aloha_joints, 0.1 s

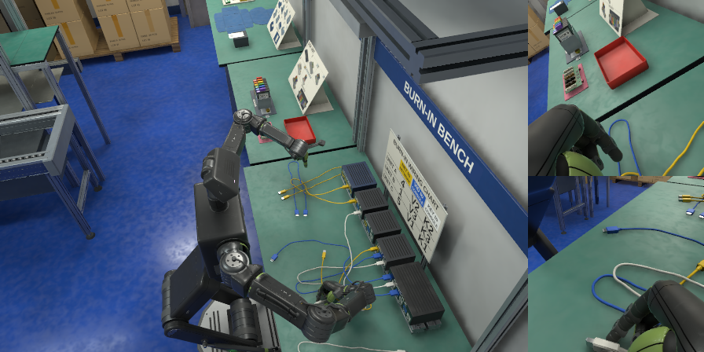R joints 86 49 -118 86 -41 76 109, 334 -225 14, -56 -10 -83, -17 98 0, 0, tips 16 36 124, 16 56 125, 7 44 68, -9 40 61, -21 39 55. L joints 113 66 -115 118 -115 106 -40, 430 401 172, 17 1 -99, 0 -100 -1, 11, tips 15 -28 125, 15 -66 125, 6 -43 74, -10 -40 66, -21 -39 60. Torso joints 387. Base. Camera 103 -976 1498, 7 71 -70, 98 -17 -8
[1.979, 1.156, -2.001, 2.058, -1.999, 1.852, -0.696, 0.12, 0.015, -0.028, 0.125, 0.015, -0.066, 0.125, 0.006, -0.043, 0.074, -0.010, -0.040, 0.066, -0.021, -0.039, 0.060, 1.503, 0.848, -2.066, 1.501, -0.709, 1.320, 1.907, 0.00, 0.016, 0.036, 0.124, 0.016, 0.056, 0.125, 0.007, 0.044, 0.068, -0.009, 0.040, 0.061, -0.021, 0.039, 0.055, 0.387, 0.000, 0.000, 0.000]

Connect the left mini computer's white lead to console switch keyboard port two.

[1.979, 1.156, -2.001, 2.058, -1.999, 1.852, -0.696, 0.12, 0.015, -0.028, 0.125, 0.015, -0.066, 0.125, 0.006, -0.043, 0.074, -0.010, -0.041, 0.065, -0.021, -0.039, 0.059, 1.507, 0.851, -2.066, 1.504, -0.709, 1.322, 1.910, 0.00, 0.016, 0.041, 0.122, 0.017, 0.051, 0.123, 0.007, 0.044, 0.066, -0.010, 0.041, 0.059, -0.021, 0.040, 0.053, 0.387, 0.000, 0.000, 0.000]
